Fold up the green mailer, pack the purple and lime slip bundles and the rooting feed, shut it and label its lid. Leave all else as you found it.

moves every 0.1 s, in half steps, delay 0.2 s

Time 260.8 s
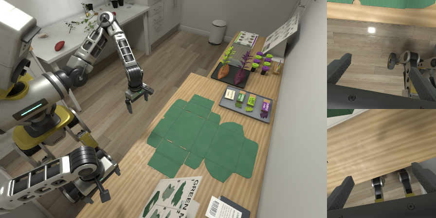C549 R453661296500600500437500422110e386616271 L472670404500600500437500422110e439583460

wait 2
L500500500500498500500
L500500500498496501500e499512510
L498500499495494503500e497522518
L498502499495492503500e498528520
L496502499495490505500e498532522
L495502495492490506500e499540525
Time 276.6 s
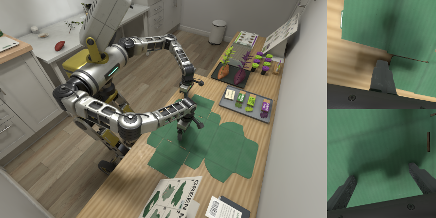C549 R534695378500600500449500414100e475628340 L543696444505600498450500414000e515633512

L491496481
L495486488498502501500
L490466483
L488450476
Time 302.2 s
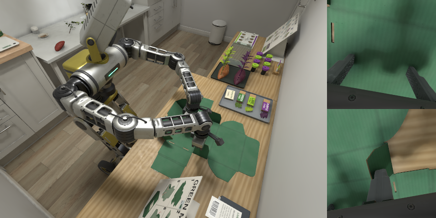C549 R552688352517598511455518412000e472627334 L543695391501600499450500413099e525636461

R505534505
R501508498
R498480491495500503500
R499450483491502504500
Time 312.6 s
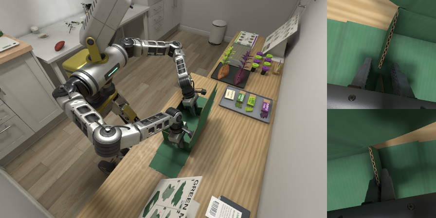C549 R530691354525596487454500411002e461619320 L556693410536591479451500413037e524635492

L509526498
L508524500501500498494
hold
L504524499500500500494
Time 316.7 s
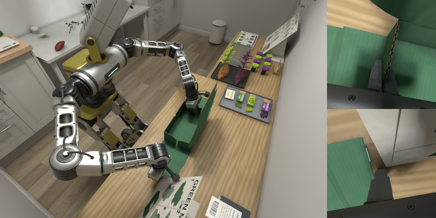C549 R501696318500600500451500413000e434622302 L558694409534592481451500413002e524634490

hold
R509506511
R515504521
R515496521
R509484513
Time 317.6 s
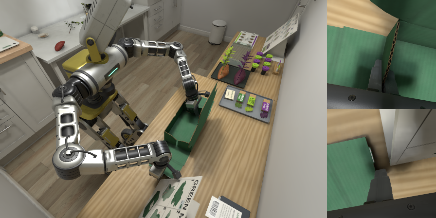C549 R503691321499600499451498413000e437620303 L558694409534592481451500413002e524634490

R540458570507498496500e536478519
R543480577512498493540
R532512557512498493540
R520534531512500493540
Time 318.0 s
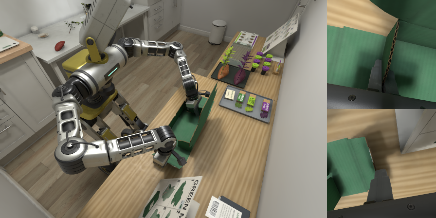C549 R509678331501600501451501413000e443615307 L558694410535592481452500412002e524634490

R518546526513500491513
R519558528512500493500
R513562520
R506558508499500502500
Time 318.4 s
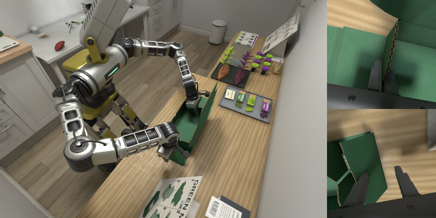C549 R514686340506599510452512413050e445621307 L558694410535592481452500413002e524634490

R502538501
hold
R499508496
hold
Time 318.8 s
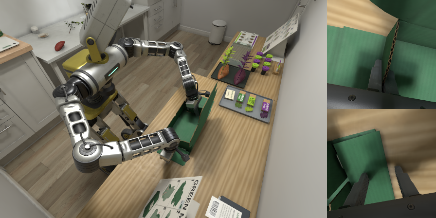C549 R515695342506599511452513413050e447624308 L558694410535592481452500413002e524634490

R501506498
R509506511502500501500
R516504523507500496500
R516494523517498490500
R509486513530498483500
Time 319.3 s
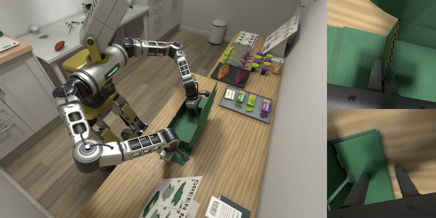C549 R516695343507599512452514414050e448625309 L558694410535592481452500413002e524634490

R508474509538500476500
R510466509544500469500
R511462512548496462500
R513460514545496459500e433530481
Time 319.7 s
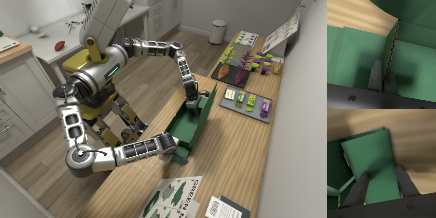C549 R516691344520592534455539419051e437629303 L558694410535592481452500413002e524634490

R515456515529496458500e448518487
R518452518511496462503e463506492
R521462523493500475500e491486495
R521478523479504488500
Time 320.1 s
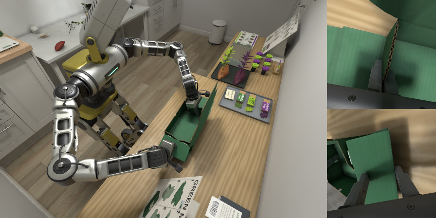C549 R519681348545570556476570432054e425633300 L559694410534592480452499412002e524634490

R523482523471506492500
R522484525468506495500
R530486533457512496500
R535488539451516496503
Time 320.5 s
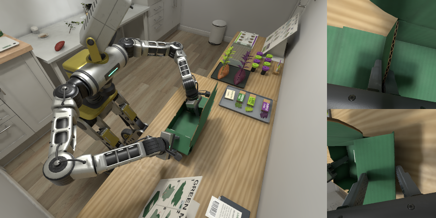C549 R522677352551575542478559422054e430627301 L559694410535592480452500412002e524634490

R525492528468512497500
hold
hold
R502502499
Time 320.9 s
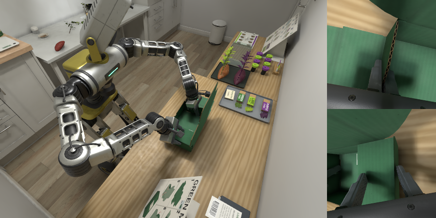C549 R527675359555582516472537411057e441621305 L559694410535592480452500412002e524634490

hold
hold
R516510515481510509503
R526520526460522516496
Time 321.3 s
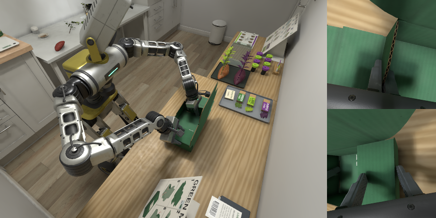C549 R528675358555582514471535411057e441621305 L559694410535592481452500412002e524634490

R522536519455526520500
R511554499459524521487
R504554493475514514500
R501548498495504505485
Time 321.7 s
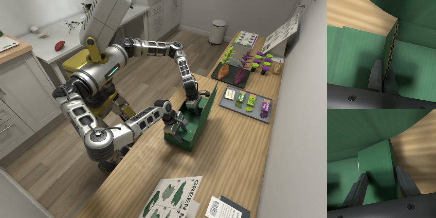C549 R531682360542588478452500412041e460618319 L559694410535592481452500412002e524634490

R496538493
R497532497504498501490
R494530490502500501490
R494534490499500502493
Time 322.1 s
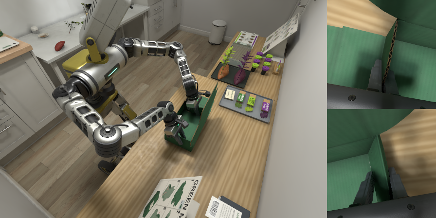C549 R530686358542588477452500412021e460620319 L559694410535592481452500412002e524634490

R493534488494504507500
R494534486487508511500
R494534486484510512500
R493538488487510511505
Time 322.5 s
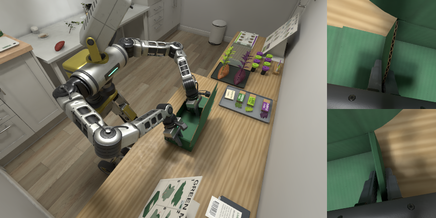C549 R529690357539588472450495414017e462621320 L559694410535592481452500412002e524634490

R493538490489508509500
R493542490489508509500
R495538488490506506500
R495534488491506504500
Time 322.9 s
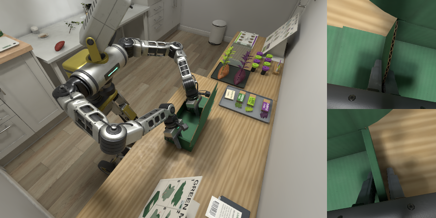C549 R528692355533588464446486417022e465622324 L559694410535592481452500412002e524634490

R495532488488506505500
R494532486488506505500
hold
R495530488491506502503
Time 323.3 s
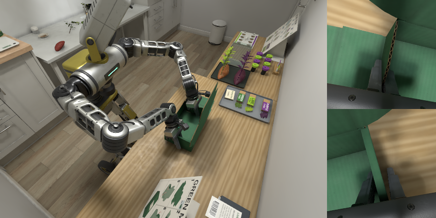C549 R528692355531587462446484417023e466622325 L559694410535592481452500412002e524634490

R498518493501500498500
R504504499511494491500
R506494502516490486500
R507490504519488485500
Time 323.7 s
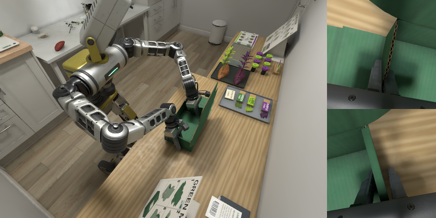C549 R528692356533588467447489416026e464622323 L559694410535592481452500412002e524634490

R507492504512490489500
hold
hold
R502502499
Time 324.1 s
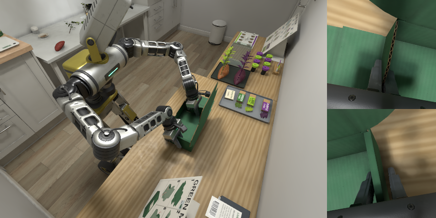C549 R529690356541588477452500412026e459622318 L559694410535592481452500412002e524634490

R502504499 L495524496501502502490
R502520501
R502536501 L495524496501502502527
R502528501
hold
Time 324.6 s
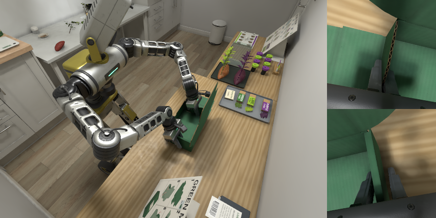C549 R529692357542588477452500412026e460623318 L559694410535592481452500412005e524634489

L496524499499502502500
R501524496498500499474 L496516499
L490480506
L482434512
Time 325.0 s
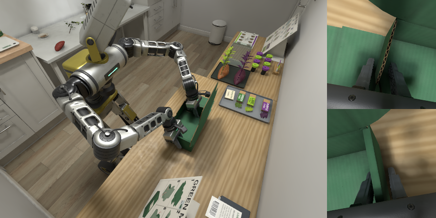C549 R529692357541589479453501412026e459623318 L559694410535592481452500412029e524634490

R502522494496502499500 L486398513501500502500
L490400520506500510500
R501524496 L509424542508500515500e498454520
L531454567511500520470
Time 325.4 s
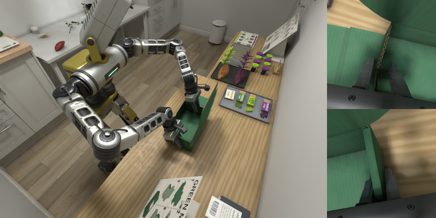C549 R529692357540589478452500412009e460623318 L555679412533593482451500413029e524627493

L548486580512500522500
L557510585513500520500
L560522588513498520500
L559524585511498520500
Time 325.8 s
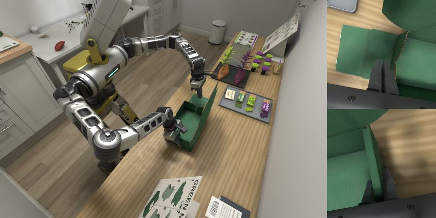C549 R529692357540589478452500412009e460624318 L562671427519598489451500413000e522623499

L557532583511500520500e501502496
L551546575512500518500
L534572549507500510500
L516594523
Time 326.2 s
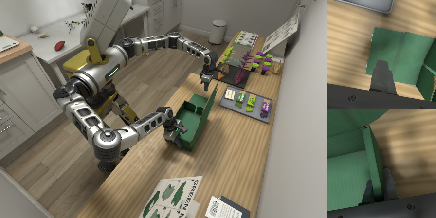C549 R529692357540589478452500412009e460623318 L574677446503600497452499412000e523624499

L509586507502500501500
L504564499
L502534499
L501512498
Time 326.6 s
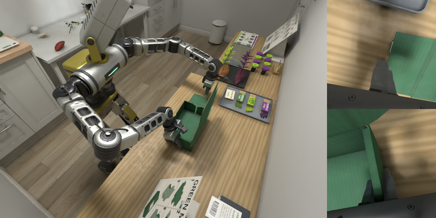C549 R529692357540589478452500412009e460623318 L578694451499600500452499412000e523631497

hold
hold
L496504486
L490502478
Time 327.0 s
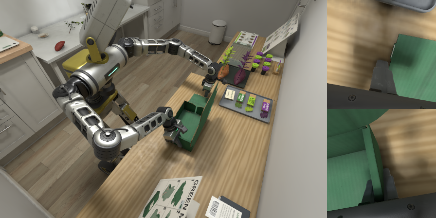C549 R529692357540589478452500412009e460623318 L578696451500600500452500412000e523632497

L491494479
L492482483
L490464478
L486450469e502474499
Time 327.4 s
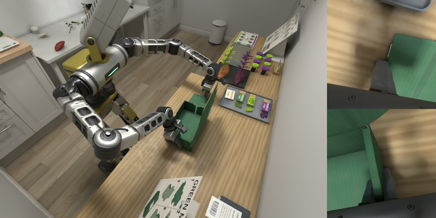C549 R529692357540589478453500412009e460623318 L577693450501600501453502412000e523631497

L479444457
L471446442
L463460427493502504500
L460482422490502507540
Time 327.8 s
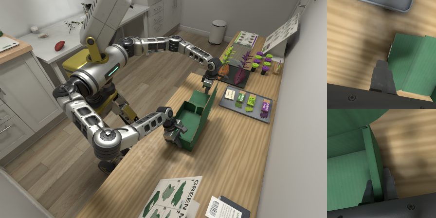C549 R529692357540589478452500412009e460623318 L573680443501600501453501412000e524625496

L472510444488502507540
L484528468488500507540
L487546473487500509511
L486560469488500507500
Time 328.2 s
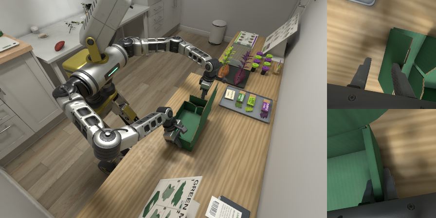C549 R529692357540589478452500412009e460623318 L567683432496600492452491413050e524627492

L490564478495500503500e501524490
L496558491e500514492
L502536499502500499500e499510496
L503516503
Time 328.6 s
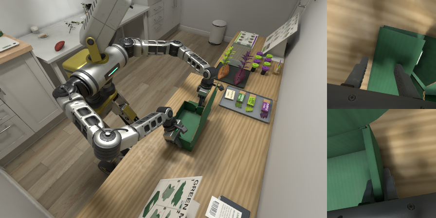C549 R529692357540589478452500412009e460623318 L565694428494599488452487413050e524632491

hold
hold
hold
L494506490499500502500
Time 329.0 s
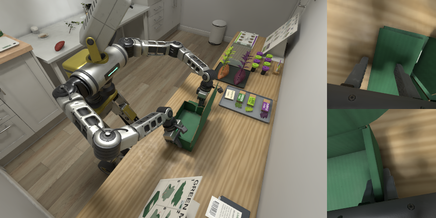C549 R529692357540589478452500412009e460623318 L565695428494599488452487413050e524633491

L488504478495500505500
L488494478482500512500
L493484488470500517500
L493474488459502520500
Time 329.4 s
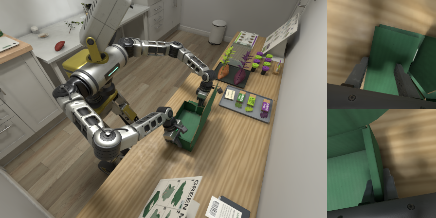C549 R529692357540589478452500412009e460623318 L563694426491598482454480414051e524634491

L494468486452502522500
L492466483444502521500
L491462481441504517500
L491458481449506504500
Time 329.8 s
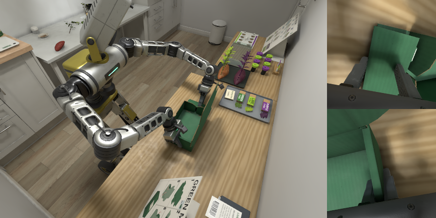C549 R529692357540589478452500412009e460623318 L562687424476581446459442430050e521638499

L492454477461504491500
L491464474483500481500e489490532
L491478474501496473500
L491484474510494472500
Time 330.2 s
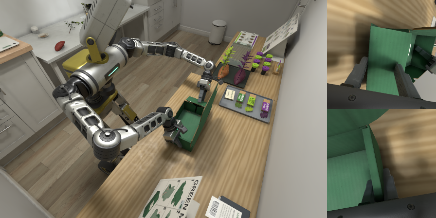C549 R529692357541589478452500412009e459623318 L561679421480569431453431445050e517640506

L489486472513494470506
L484488460519488464500
L481490451522484458500
L487492465515490471500
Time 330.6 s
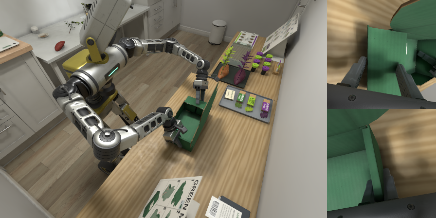C549 R529692357540589478452500412009e459623318 L557676413507580440442455432056e517635508

L498496487
hold
hold
hold
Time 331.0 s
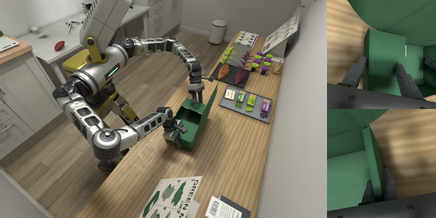C549 R529692357540589478452500412009e460623318 L556674410516581444440463429056e519633506

L501504496502498499503
L494512484518488488500
L490520470533480478493
L498538477541476474500
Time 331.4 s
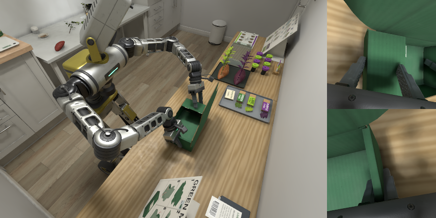C549 R529692357540589478452500412009e460623318 L555675408521584450442470425059e520633504

L508554494540476476487
L508556502525484486500
L501550502507496498486
L504538507
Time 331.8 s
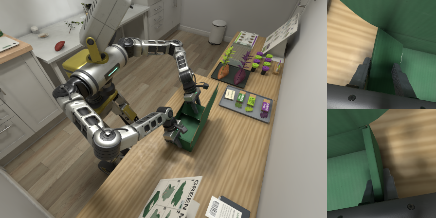C549 R529692356540589477452500413009e460623318 L556683407542588477453500412041e524633490

L501534504501502504486
L504532509
L502534507501500502500
L504536509509494498500
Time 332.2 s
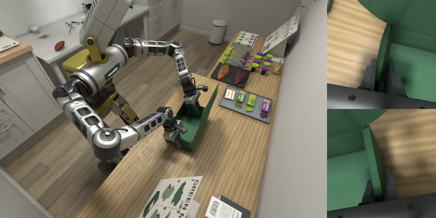C549 R529692356540589477451499413009e460623318 L558686409542588477452500412017e523634493

L506534514516490496500e505504476
L506538514518490495500e505502474
L507542512516490494505
L505544512514492494500
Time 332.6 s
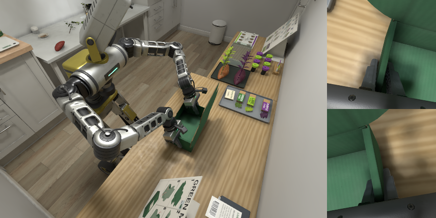C549 R529692356540589477452500413009e460623318 L558690410546587485456508411017e524634490

L505540512514492496500
L505538512511494497500
L505538512509494496500
L506536514510492494500
